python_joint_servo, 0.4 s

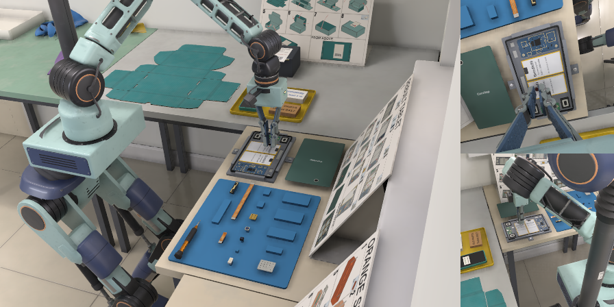R joints -68 51 -61 104 52 58 75, 477 204 829, 2 -1 -100, -100 -2 -2, 9. Torso joints 282. Base. Camera 889 -959 1642, -35 75 -57, 93 37 -8
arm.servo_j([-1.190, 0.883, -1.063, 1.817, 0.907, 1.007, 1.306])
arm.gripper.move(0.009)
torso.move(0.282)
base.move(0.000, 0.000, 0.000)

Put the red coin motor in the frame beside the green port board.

arm.servo_j([-1.247, 0.929, -1.047, 1.771, 0.943, 1.011, 1.394])
